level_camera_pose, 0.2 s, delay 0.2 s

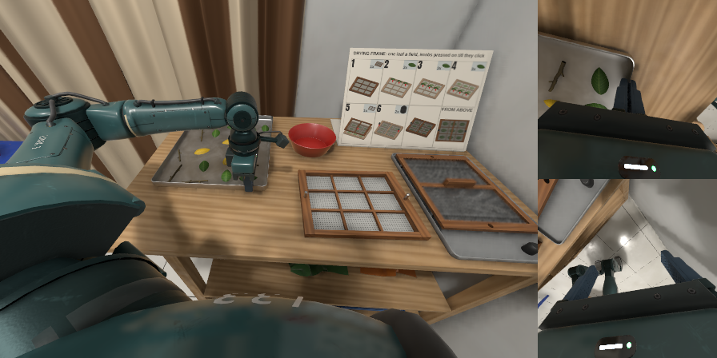R 511 281 58, 0 100 0, 85 0 -53, 110. L -53 390 376, 0 100 0, -6 0 -100, 3. Base. Head 32 44. Camera 410, 0 70 72, 100 0 0
R628570264500600500585500447110 L487597344500600500494500400003 B500500500 E500500

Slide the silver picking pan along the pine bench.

L486597334500600499495499400000 E499500
